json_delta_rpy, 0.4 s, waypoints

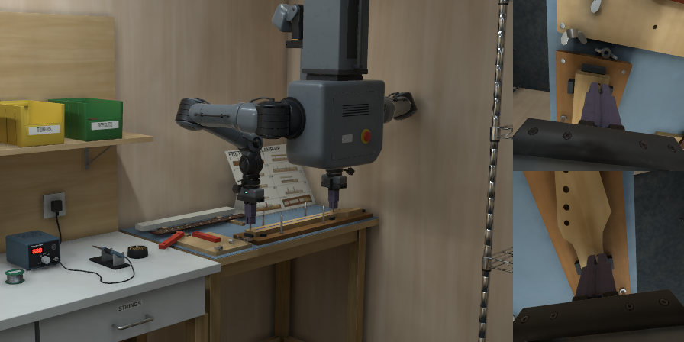R 339 -429 972, 0 0 -100, -100 0 0, 4. L 362 16 973, 0 0 -100, 100 0 0, 4. Base. Camera -1530 1867 1588, 70 -70 -16, -70 -71 1

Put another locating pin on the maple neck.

{"right": {"position": {"x": -0.5, "y": 0.7, "z": -5.2}, "grip": 0.00}, "left": {"position": {"x": 1.0, "y": -0.7, "z": -6.3}, "rotation": {"roll": 0.0, "pitch": -0.1, "yaw": 0.0}, "grip": 0.00}, "base": {"forward": -0.1, "left": -0.1, "turn_left": 0.0}}
